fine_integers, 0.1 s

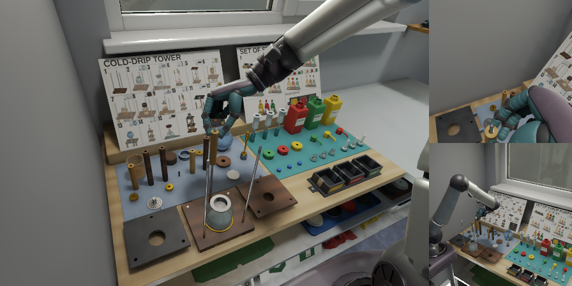R 478 28 1069, -37 37 -85, 70 72 2, 8, tips 16 34 124, 24 60 126, 6 54 125, -10 40 64, -21 38 55. Base. Camera 93 226 1383, 69 -36 -63, -41 -91 6
47832,2774,106921,-9773,-24325,-2979,814,1592,3386,12367,2431,6023,12550,635,5378,12546,-978,4024,6384,-2111,3822,5499,0,0,0

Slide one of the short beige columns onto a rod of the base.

47732,2786,101879,-9675,-24105,-3157,0,1685,4021,12183,2305,5493,12379,643,5340,12545,-986,4033,6387,-2094,3837,5500,-14,0,0
